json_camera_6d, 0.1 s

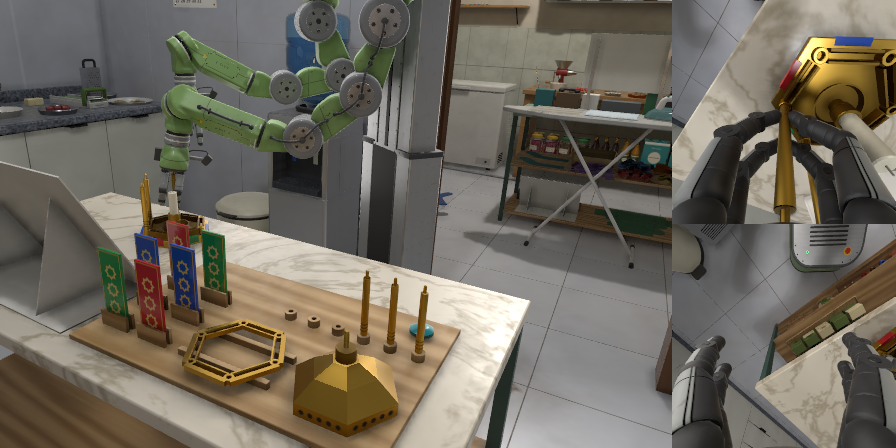R -441 -262 1543, -3 94 35, 43 33 -84, 126, tips 18 -74 147, 18 74 147, -18 74 147, -18 -74 147. L -429 -59 1325, -21 93 31, 22 35 -91, 5, tips 18 11 146, 18 -10 146, -18 -6 145, -18 4 146. Base. Camera 1315, 3 -94 -35
{"right": {"position": [-0.441, -0.262, 1.543], "rotation": [0.904, -0.125, 0.408, 0.426, 0.331, -0.842], "gripper": 0.126, "thumb": [0.018, -0.074, 0.147], "index": [0.018, 0.074, 0.147], "middle": [-0.018, 0.074, 0.147], "ring": [-0.018, -0.074, 0.147]}, "left": {"position": [-0.429, -0.059, 1.325], "rotation": [0.952, 0.124, 0.282, 0.223, 0.353, -0.909], "gripper": 0.005, "thumb": [0.018, 0.011, 0.146], "index": [0.018, -0.010, 0.146], "middle": [-0.018, -0.006, 0.145], "ring": [-0.018, 0.004, 0.146]}, "base": [0.000, 0.000, 0.000]}

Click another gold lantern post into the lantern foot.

{"right": {"position": [-0.441, -0.262, 1.543], "rotation": [0.904, -0.124, 0.408, 0.426, 0.333, -0.841], "gripper": 0.126, "thumb": [0.018, -0.074, 0.147], "index": [0.018, 0.074, 0.147], "middle": [-0.018, 0.074, 0.147], "ring": [-0.018, -0.074, 0.147]}, "left": {"position": [-0.428, -0.052, 1.328], "rotation": [0.952, 0.124, 0.282, 0.223, 0.353, -0.909], "gripper": 0.000, "thumb": [0.018, -0.004, 0.139], "index": [0.020, 0.012, 0.135], "middle": [-0.018, 0.013, 0.135], "ring": [-0.018, -0.015, 0.135]}, "base": [0.000, 0.000, 0.000]}
